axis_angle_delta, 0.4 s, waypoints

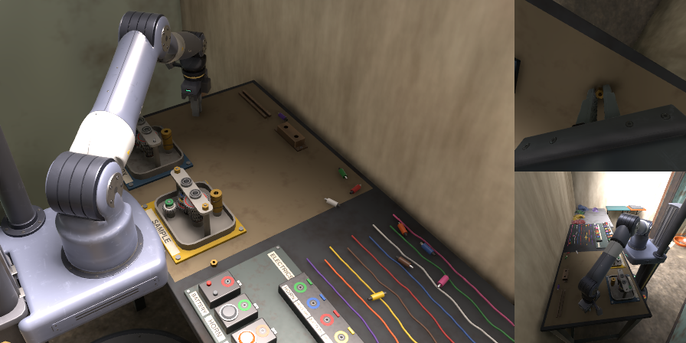R 503 457 14, 0 0 -100, 71 70 0, 13. Base. Camera -48 -752 939, 40 63 -67, 85 -53 1

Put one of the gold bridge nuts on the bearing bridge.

position: -1.1 -0.9 3.8; rotation: 0.00 0.01 1.00 0.5; gripper: 0.0
base: 0.0 0.0 0.0
